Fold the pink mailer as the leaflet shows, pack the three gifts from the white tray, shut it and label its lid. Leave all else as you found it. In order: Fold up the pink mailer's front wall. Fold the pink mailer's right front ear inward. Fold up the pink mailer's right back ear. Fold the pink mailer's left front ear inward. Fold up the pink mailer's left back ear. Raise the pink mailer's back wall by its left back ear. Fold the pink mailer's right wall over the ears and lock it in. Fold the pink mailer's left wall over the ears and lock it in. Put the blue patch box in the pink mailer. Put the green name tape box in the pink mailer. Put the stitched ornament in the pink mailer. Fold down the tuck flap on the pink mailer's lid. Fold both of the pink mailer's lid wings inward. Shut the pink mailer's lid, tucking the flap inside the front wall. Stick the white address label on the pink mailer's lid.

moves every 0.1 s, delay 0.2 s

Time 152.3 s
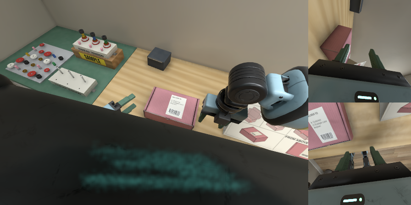C558 R549608297500600500594500467060e620560266 L478618328568510572507401508060e370584268 E516558

hold
hold
hold
hold
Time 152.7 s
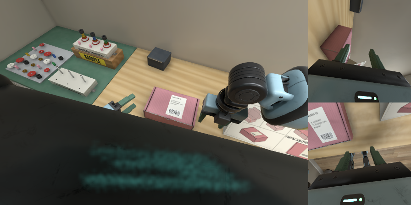C558 R549608297500600500594500467060e620560266 L478618328568510572507401508060e370584268 E516558

done
